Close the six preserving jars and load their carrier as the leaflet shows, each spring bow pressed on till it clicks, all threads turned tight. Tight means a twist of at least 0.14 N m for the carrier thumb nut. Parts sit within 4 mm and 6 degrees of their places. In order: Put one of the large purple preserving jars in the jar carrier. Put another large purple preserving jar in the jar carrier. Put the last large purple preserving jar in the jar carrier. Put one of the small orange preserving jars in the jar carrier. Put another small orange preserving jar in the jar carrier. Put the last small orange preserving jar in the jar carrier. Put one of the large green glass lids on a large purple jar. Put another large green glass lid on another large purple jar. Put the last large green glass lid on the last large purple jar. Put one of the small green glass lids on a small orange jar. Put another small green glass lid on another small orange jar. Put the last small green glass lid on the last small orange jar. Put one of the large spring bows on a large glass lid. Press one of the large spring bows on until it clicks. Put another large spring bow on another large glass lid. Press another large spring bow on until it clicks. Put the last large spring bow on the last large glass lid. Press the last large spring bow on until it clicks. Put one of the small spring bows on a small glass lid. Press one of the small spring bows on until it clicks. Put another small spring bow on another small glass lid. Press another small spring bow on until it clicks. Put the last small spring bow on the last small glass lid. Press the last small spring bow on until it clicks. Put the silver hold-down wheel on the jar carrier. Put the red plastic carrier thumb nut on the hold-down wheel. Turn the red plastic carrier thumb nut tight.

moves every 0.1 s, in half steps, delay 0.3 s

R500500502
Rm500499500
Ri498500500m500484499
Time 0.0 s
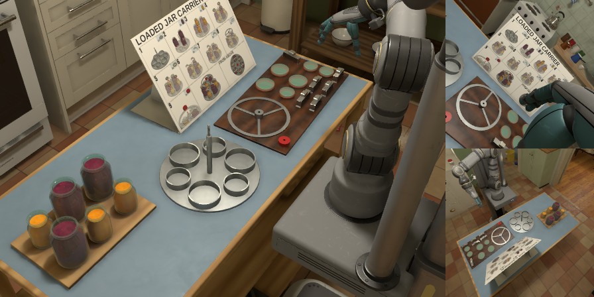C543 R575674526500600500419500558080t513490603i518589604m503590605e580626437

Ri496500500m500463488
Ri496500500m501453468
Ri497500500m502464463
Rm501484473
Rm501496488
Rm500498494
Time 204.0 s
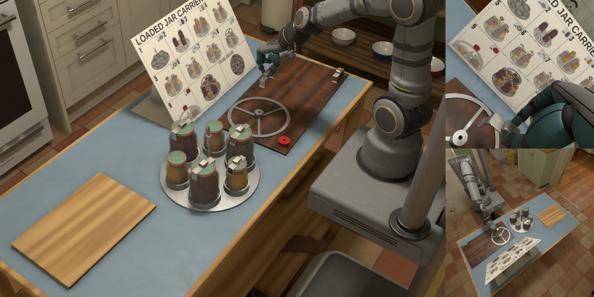C543 R534713553501600500418501558004t513528604i513551605m505538553e599624491

R399500392
R400504396500506502500
R401508405
R416520423
R441536449
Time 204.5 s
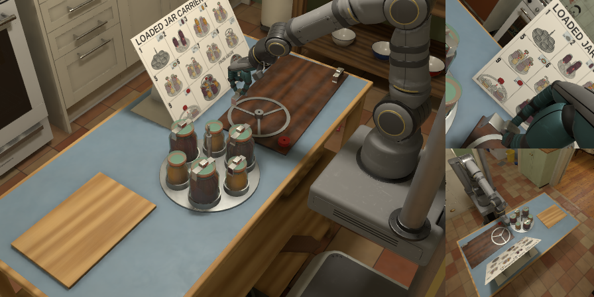C543 R514713532501600500420501560004t513528604i513551605m505538553e596625489

R468538473
R487528490
hold
hold
R502502502500502500500
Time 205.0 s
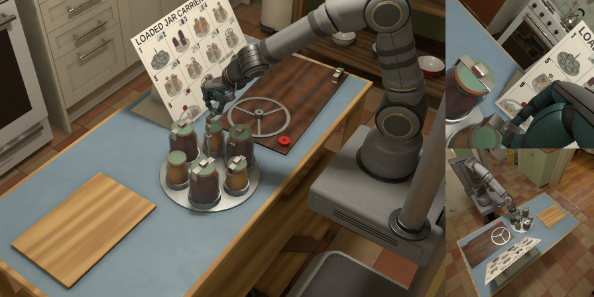C543 R499718517501600500421500562004t513528604i513551605m505538553e585627490

hold
hold
hold
R502502502500498500500
R502506502500496500500
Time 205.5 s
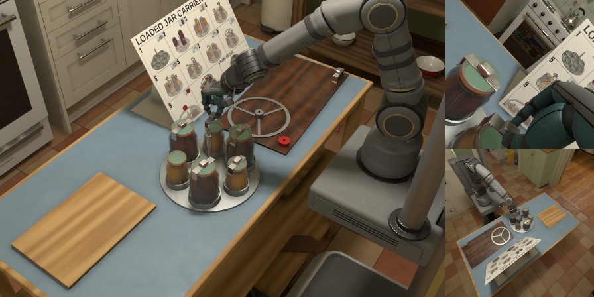C543 R498720517500600500422500562004t513528604i513551605m505538553e584628490

R504516503
R502524502
R502532500
R500532500
R502524500
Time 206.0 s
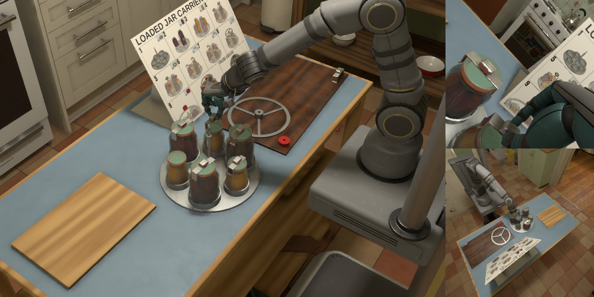C543 R499721517500600500421500561004t513528604i513551605m505538553e584628490

hold
hold
hold
hold
R500500502500498500500t500506498i501494498
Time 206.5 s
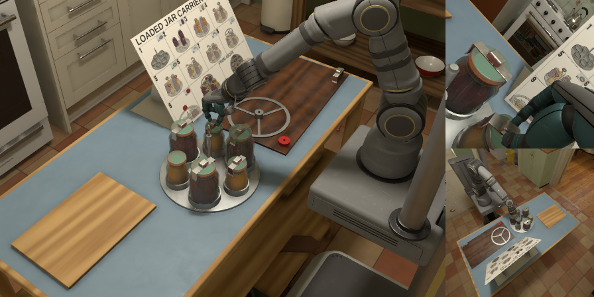C543 R499726517500600500421500561004t513528604i513551605m505538553e581629490

R500498502t500499500i500499500
Ri500501500
Rt500499500i500502500
R502488500500502500500t500499500i500502500
R504480499t500497500i500503500
R511474492
R518478486t500497500m500499503
